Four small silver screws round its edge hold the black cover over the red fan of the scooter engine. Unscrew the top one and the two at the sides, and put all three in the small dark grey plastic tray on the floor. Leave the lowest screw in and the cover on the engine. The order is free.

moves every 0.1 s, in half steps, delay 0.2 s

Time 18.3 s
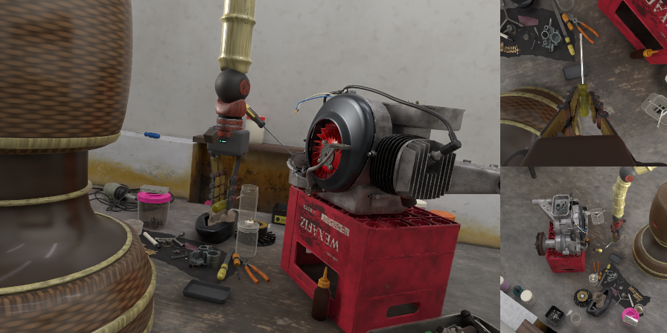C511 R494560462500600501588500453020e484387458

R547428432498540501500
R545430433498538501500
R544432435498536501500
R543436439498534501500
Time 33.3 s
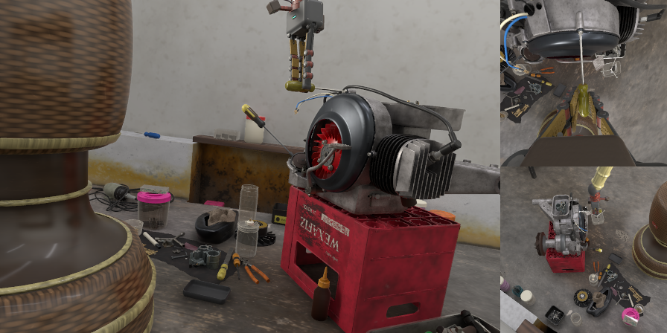C511 R532489468510596474535472411020e479329468

R501496504466498486500
R501496504466498486500
R501496502466498486500
R501498502466500486500
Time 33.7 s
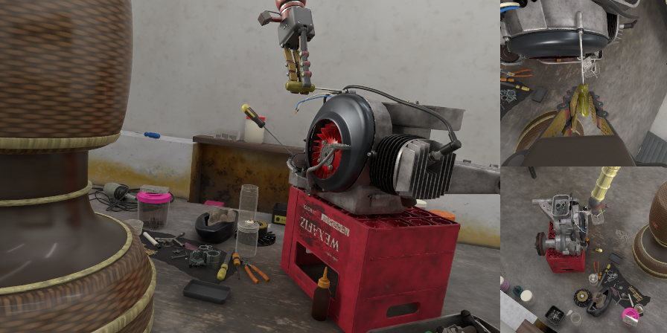C511 R532489468519585451531447421020e478336480

R501496502467500488500
R501496502467500488500
R501498502468498487500
R501498502480498492500
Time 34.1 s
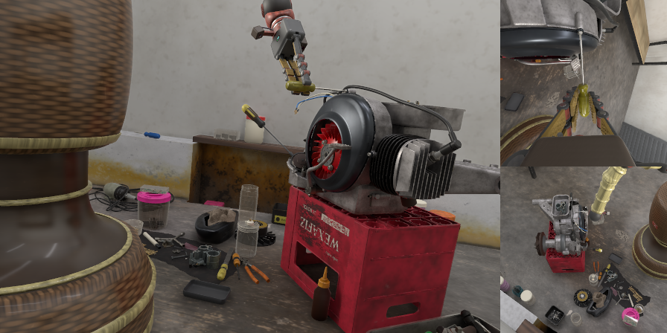C511 R532489469527568432525426437020e478347491

hold
hold
hold
R496496499
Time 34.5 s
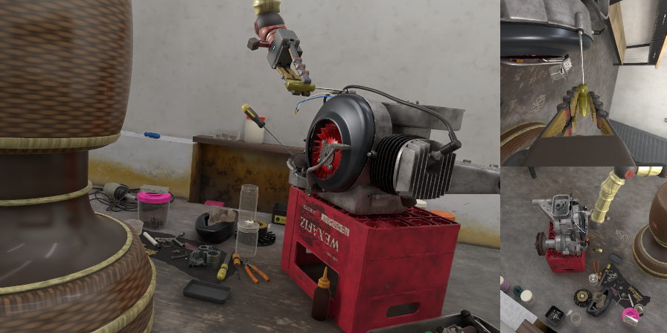C511 R532489469530558424522418446020e478352495

R491496497
R478494490504500501500
R468496487509500503500
R462500487520500508500
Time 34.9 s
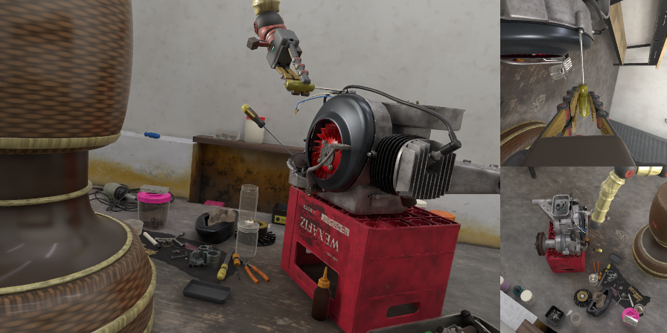C511 R531489468530558425522419446020e477350495

R464506493527500512500
R470514506532500513500
R477524518534502514500
R482532527534502514500
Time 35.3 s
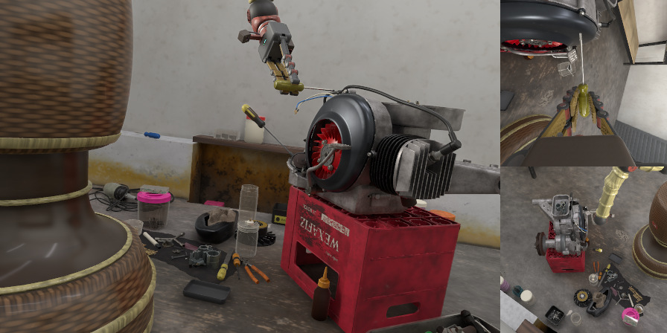C511 R523490467527571435527429434020e475341489

R485534530534500514500
R485536532536500513500
R485534532536500513500
R483534531534500514500
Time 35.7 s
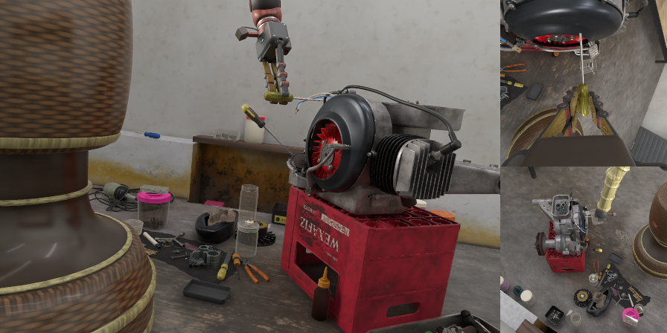C511 R519498473518587454533451419020e477338484

R483534533534500514500
R487528538533500512500
R495520542533500510500
R501510548529500512500
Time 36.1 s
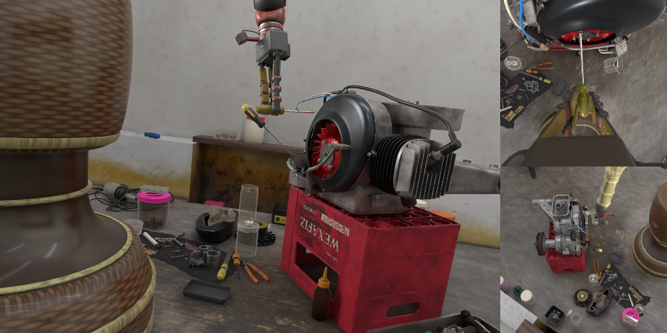C511 R516506480509597477536475410020e481339478

R504502551525500511500
R504496545519500506500
R502496531512500504500
R501496516
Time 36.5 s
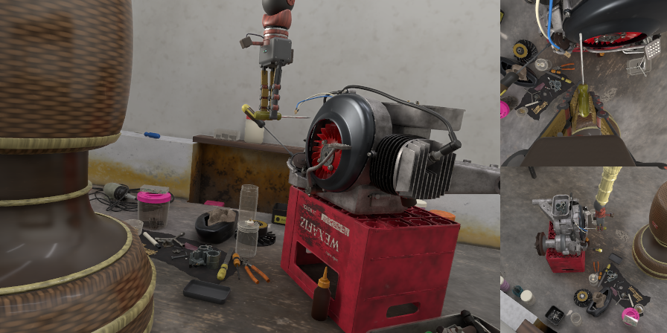C511 R516508490502600496537496407020e483340476

hold
R498498501502500499500
hold
R497496499
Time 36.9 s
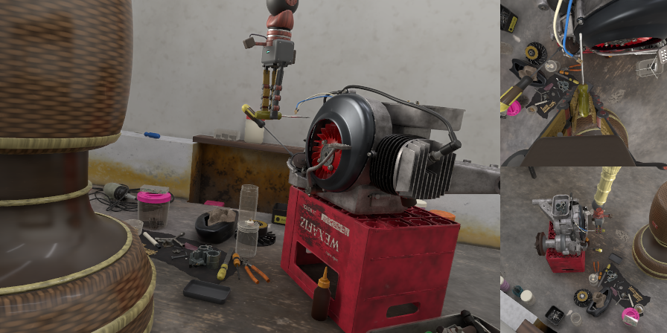C511 R517508493500600500537500407020e484340476

hold
hold
R500496500
R504496501
R507494502
